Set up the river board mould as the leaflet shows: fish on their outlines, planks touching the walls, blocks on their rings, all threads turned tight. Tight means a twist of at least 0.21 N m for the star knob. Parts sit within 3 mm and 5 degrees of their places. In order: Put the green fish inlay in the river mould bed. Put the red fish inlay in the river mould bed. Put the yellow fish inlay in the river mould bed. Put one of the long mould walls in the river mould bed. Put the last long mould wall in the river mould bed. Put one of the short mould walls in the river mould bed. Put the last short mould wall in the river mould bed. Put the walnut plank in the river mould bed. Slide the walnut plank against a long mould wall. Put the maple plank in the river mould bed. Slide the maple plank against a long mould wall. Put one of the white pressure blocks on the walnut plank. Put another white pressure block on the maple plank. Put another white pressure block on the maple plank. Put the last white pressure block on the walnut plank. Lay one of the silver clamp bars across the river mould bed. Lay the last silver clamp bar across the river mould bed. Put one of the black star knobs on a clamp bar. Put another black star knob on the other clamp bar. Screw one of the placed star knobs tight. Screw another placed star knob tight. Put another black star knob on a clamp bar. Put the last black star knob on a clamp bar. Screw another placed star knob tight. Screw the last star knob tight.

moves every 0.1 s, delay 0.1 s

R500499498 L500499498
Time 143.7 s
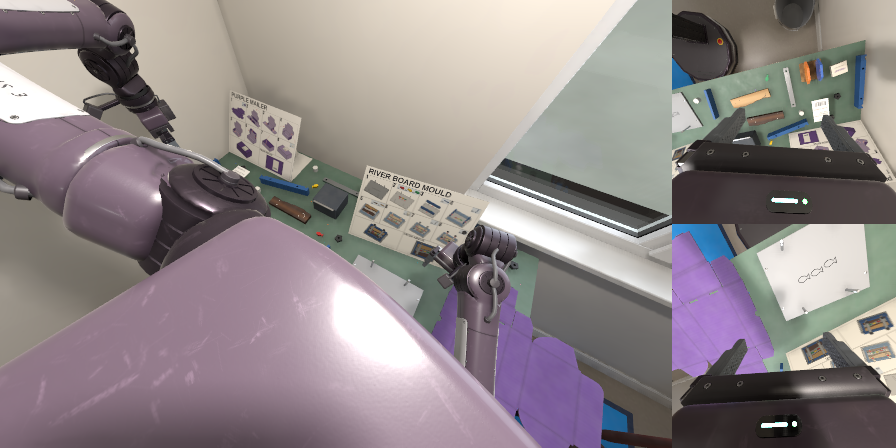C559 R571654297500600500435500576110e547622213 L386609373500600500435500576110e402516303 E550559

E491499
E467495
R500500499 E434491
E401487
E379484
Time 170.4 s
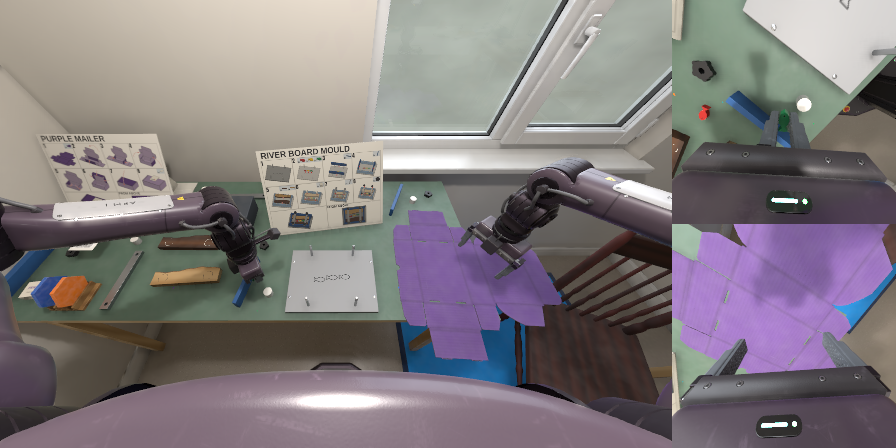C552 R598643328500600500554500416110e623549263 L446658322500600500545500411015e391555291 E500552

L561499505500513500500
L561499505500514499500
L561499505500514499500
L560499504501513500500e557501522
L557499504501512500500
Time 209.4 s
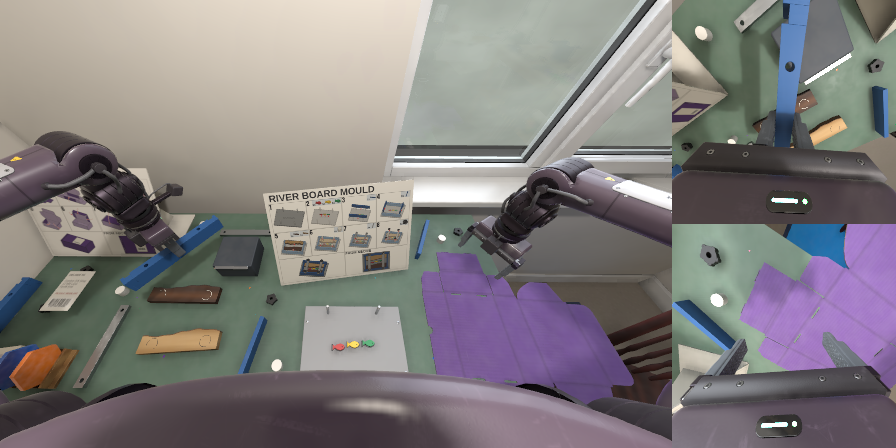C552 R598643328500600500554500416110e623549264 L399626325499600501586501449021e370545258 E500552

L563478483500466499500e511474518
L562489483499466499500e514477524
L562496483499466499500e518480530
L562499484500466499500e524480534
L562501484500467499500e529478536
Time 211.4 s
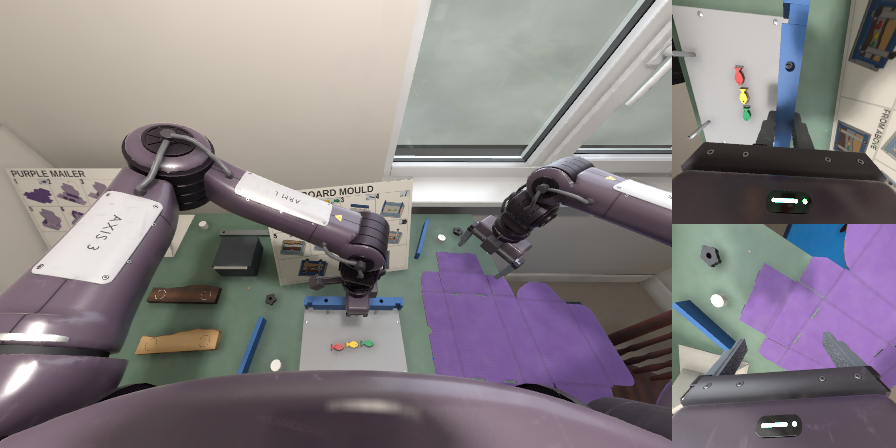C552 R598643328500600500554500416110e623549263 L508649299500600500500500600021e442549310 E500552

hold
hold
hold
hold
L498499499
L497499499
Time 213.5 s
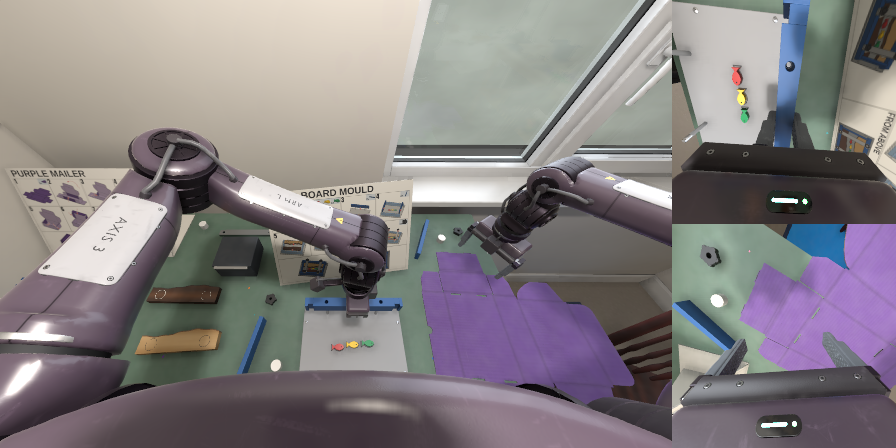C552 R598643328500600500554500416110e623549263 L508652299500600500500500600021e443551310 E500552

hold
L499506499
L499515499
L499519499
L499520500
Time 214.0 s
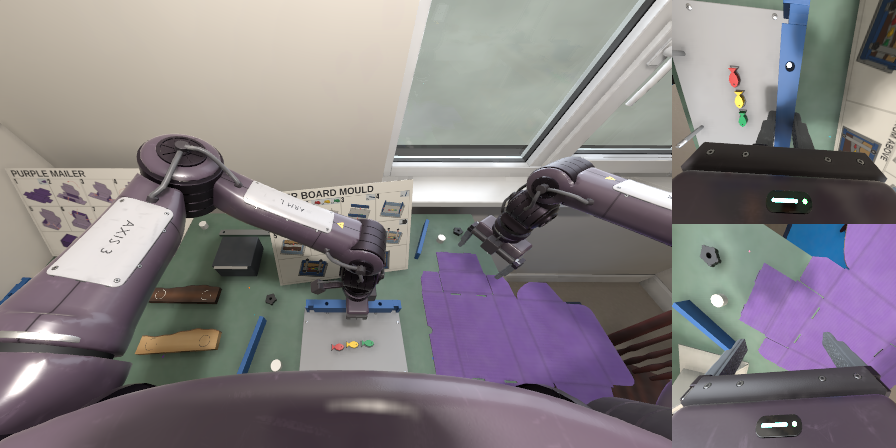C552 R598643328500600500554500416110e623549263 L508657299500600500500500600021e444554310 E500552

L499520499
L499519499e506508499
L499512499
L499505499
L499501499
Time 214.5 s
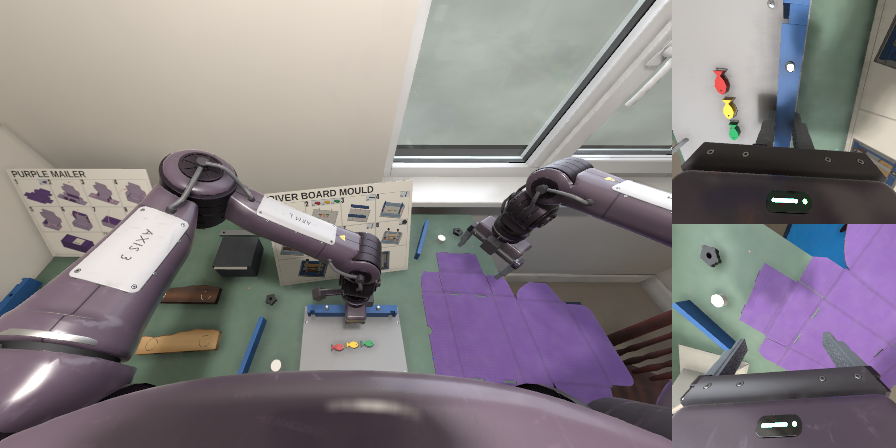C552 R598643328500600500554500416110e623549264 L508666299500600500500500600021e446559309 E500552

hold
hold
hold
L499500499500500500511
hold
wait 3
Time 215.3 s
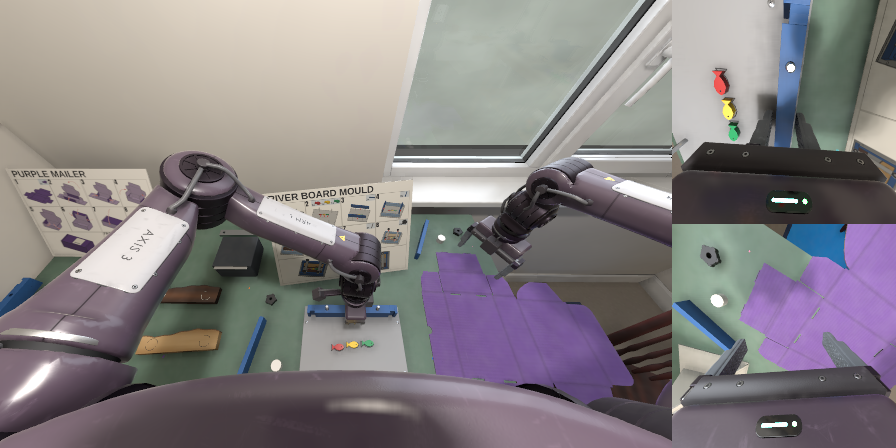C552 R598643328500600500554500416110e623549264 L508667299500600500500500600032e446559309 E500552

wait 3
L499496499
L499490499
L499479499
L500469499
L499465499
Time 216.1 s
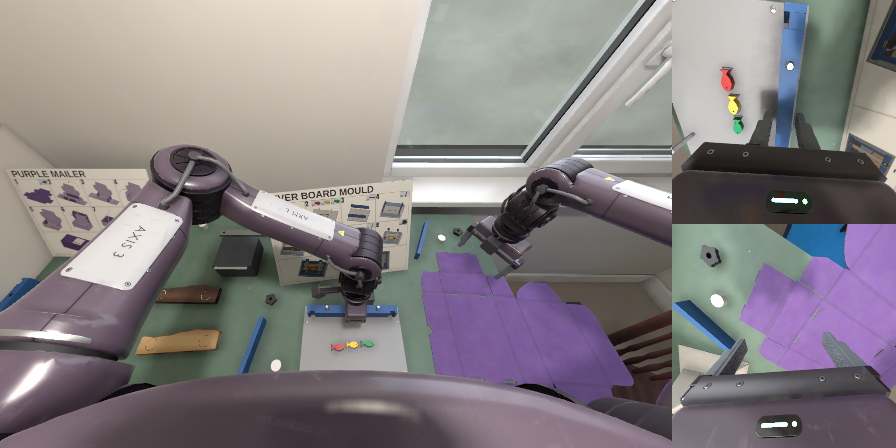C552 R598643328500600500554500416110e623549264 L508658299500600500500500600032e444554310 E500552

L499466499
L499476499
L499487499
hold
hold
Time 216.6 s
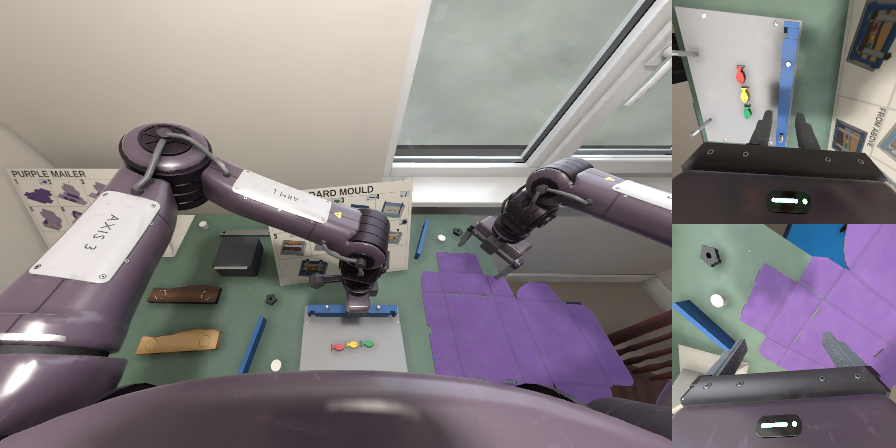C552 R598643328500600500554500416110e623549264 L508647299500600500500500600032e442549310 E500552

L499500499
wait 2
B498506500
B495516500
B492527500
L495498498 B490537500
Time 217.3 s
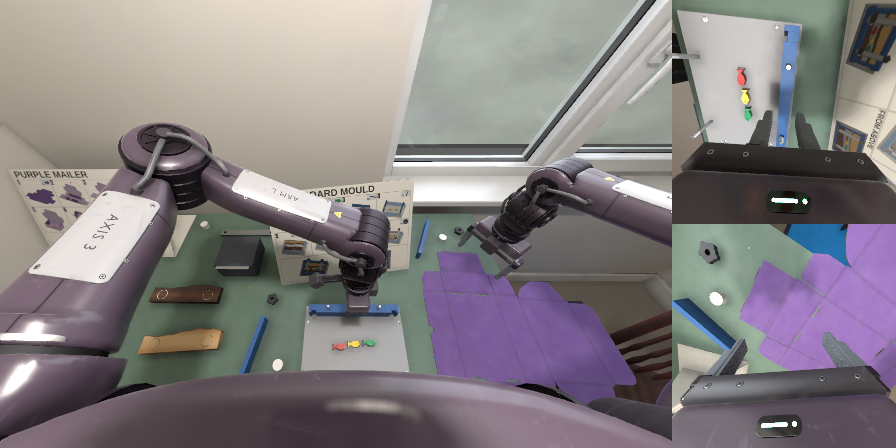C552 R597644328500600500554500416110e619549262 L507647298499600500500500600032e437548309 E500552

B487546500
B485553499
B484558499
B483561499
B482562500
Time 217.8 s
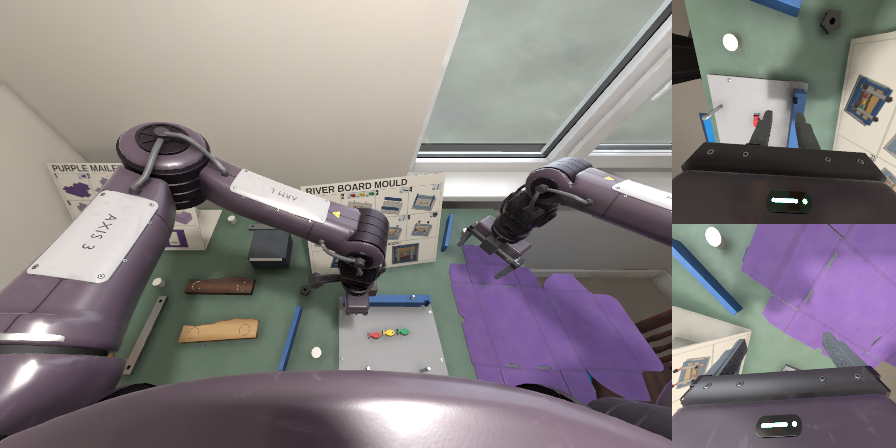C552 R597643328500600500554500416110e619549263 L508647299500600500500500600032e438548309 E500552

B483561500
B483559500
B485554499
B487547499
B489539500
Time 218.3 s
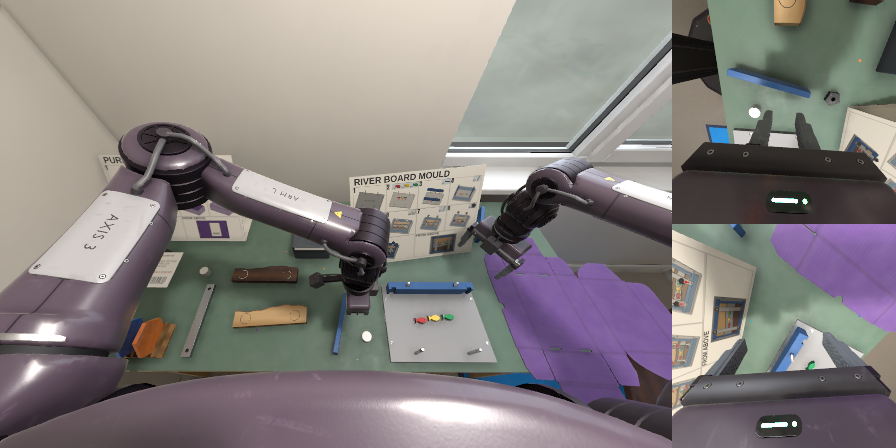C552 R598643329500600500554500416110e621549263 L509647299500600500500500600032e441549310 E500552

B491529500
B494519500
hold
hold
hold
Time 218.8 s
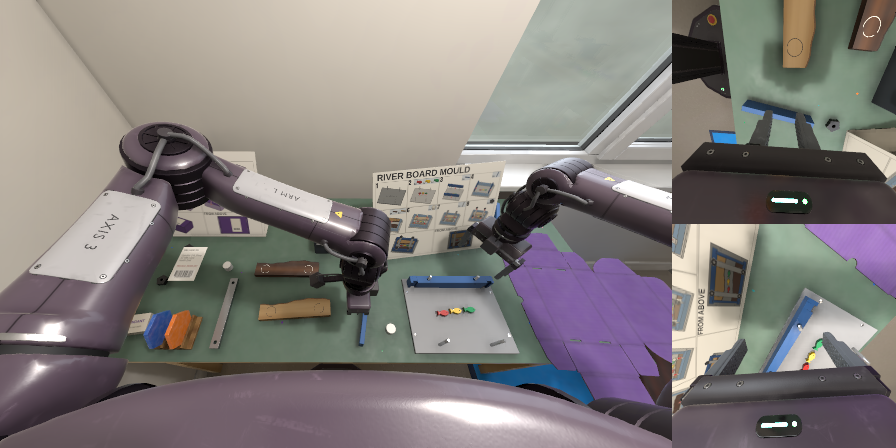C552 R599643329500600500554500416110e624549264 L509647299500600500500500600032e443549310 E500552

hold
hold
hold
hold
hold
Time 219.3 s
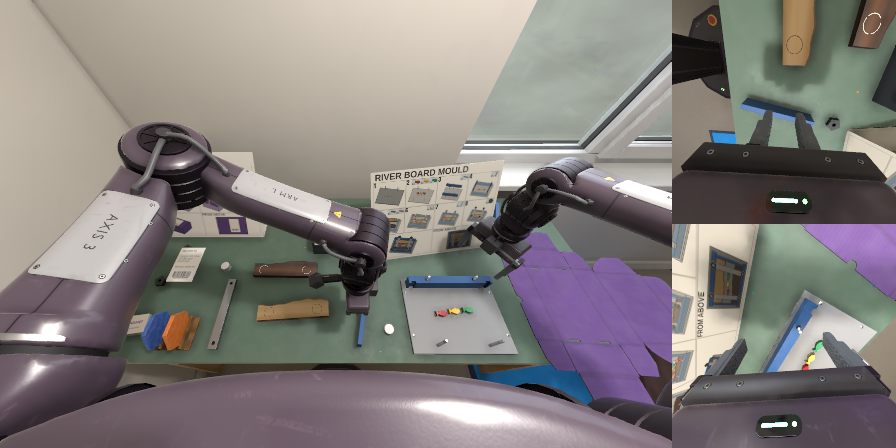C552 R598643328500600500554500416110e623549264 L508647299500600500500500600032e442549310 E500552

hold
hold
L495494499500499500540
L489489499500497500540
L475490501500493499540
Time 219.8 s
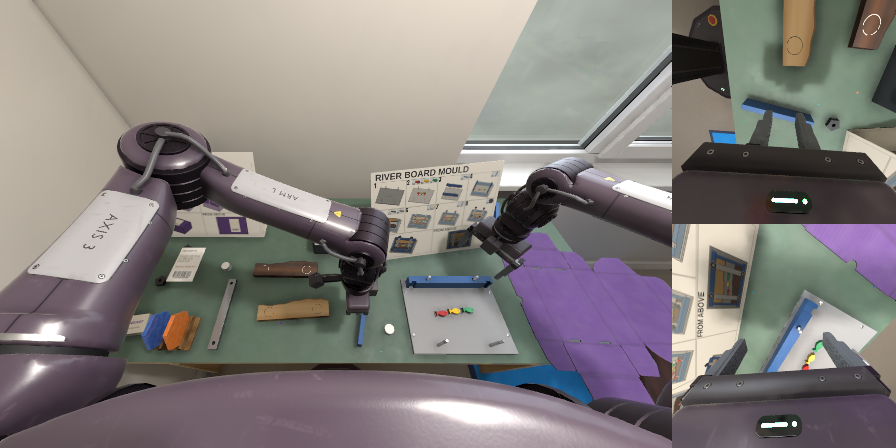C552 R598643328500600500554500416110e622549264 L507646299500600500499500600032e439547310 E500552

L461493502500490499540
L448496503500487500540
L441499504500484500540e443496486
L438500504500483500526e441495480
L438499503500483501500e440498474
